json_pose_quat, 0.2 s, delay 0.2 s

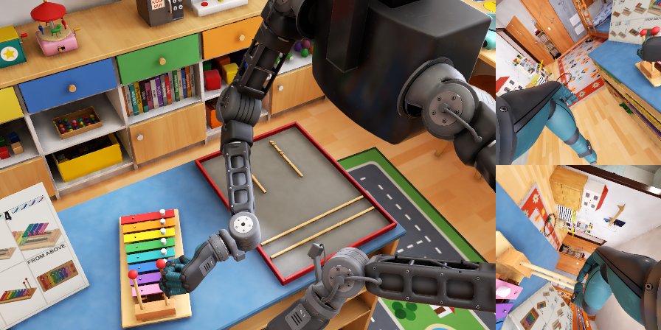R 561 10 164, 77 -58 -28, 61 79 6, 0, tips 18 36 106, 19 53 108, 7 44 63, -10 43 56. L 429 319 239, 0 0 -100, -100 0 0, 96, tips 15 12 123, 21 -106 124, 4 -106 125, -13 -107 122. Camera 716 664 1171, -36 -61 -71, -86 50 1
{"right": {"position": [0.561, 0.010, 0.164], "rotation": [0.573, 0.278, 0.752, -0.171], "gripper": 0.000, "thumb": [0.018, 0.036, 0.106], "index": [0.019, 0.053, 0.108], "middle": [0.007, 0.044, 0.063], "ring": [-0.010, 0.043, 0.056]}, "left": {"position": [0.429, 0.319, 0.239], "rotation": [0.000, 0.707, -0.707, 0.000], "gripper": 0.096, "thumb": [0.015, 0.012, 0.123], "index": [0.021, -0.106, 0.124], "middle": [0.004, -0.106, 0.125], "ring": [-0.013, -0.107, 0.122]}}

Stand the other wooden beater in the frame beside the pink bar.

{"right": {"position": [0.562, 0.010, 0.157], "thumb": [0.018, 0.040, 0.104], "index": [0.020, 0.048, 0.105]}}
